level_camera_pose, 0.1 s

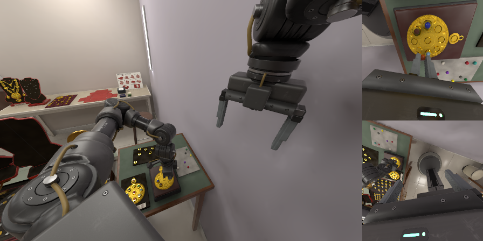R 147 177 216, 0 100 0, 78 0 -62, 110. L -61 622 377, 5 100 1, -7 -1 100, 12. Base. Camera 715, 0 56 83, 100 0 0
R537544304500600500578500438110 L485655344505600501493499600012 B500500500

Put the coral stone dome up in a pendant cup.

L480657338505600501489500599000
